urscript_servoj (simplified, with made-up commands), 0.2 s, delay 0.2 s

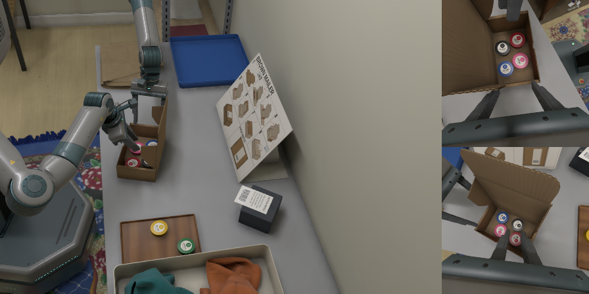R joints 56 34 -79 118 46 -76 64, 548 -52 916, 30 28 -91, 33 -93 -18, 30. L joints 79 35 -112 100 82 -49 -24, 562 118 856, 0 -27 -96, -100 0 0, 88. Torso joints 820. Base. Camera 837 -1083 2092, 0 67 -74, 99 9 9
right: servoj([0.9800, 0.5889, -1.3799, 2.0634, 0.8067, -1.3254, 1.1199])
right: rq_move(195)
left: servoj([1.3773, 0.6119, -1.9511, 1.7478, 1.4225, -0.8638, -0.4102])
left: rq_move(79)
set_torso([0.820])
set_base([0.000, 0.000, 0.0000])

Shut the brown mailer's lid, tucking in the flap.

right: servoj([1.2614, 0.4296, -1.5118, 2.0430, 1.0477, -1.5285, 0.5782])
right: rq_move(131)
left: servoj([1.3639, 0.6022, -1.9618, 1.7389, 1.3963, -0.8598, -0.3868])
set_torso([0.819])
set_base([0.000, 0.000, -0.0005])
